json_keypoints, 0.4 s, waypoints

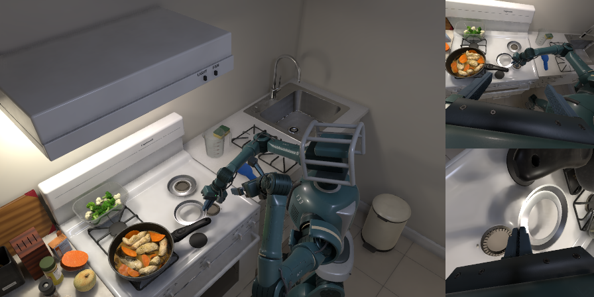R 535 -31 970, 40 25 -88, 73 48 48, 3. L 300 176 1392, 49 -55 -68, -75 -67 0, 110. Base. Camera 168 1015 2270, 20 -74 -65, -97 -25 -1
{"right": {"points": [486.9, -61.6, 1075.9, 526.8, -36.9, 964.8, 543.9, -25.6, 975.9]}, "left": {"points": [241.4, 241.6, 1473.8, 251.5, 132.7, 1392.1, 348.4, 219.4, 1392.0]}, "base": [0.0, 0.0, 0.000]}

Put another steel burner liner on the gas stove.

{"right": {"points": [390.7, -88.6, 1073.9, 435.7, -71.6, 963.6, 452.0, -65.0, 973.0]}, "left": {"points": [241.3, 241.4, 1473.8, 251.5, 132.5, 1392.1, 348.3, 219.3, 1392.0]}, "base": [-0.2, 0.0, 0.000]}
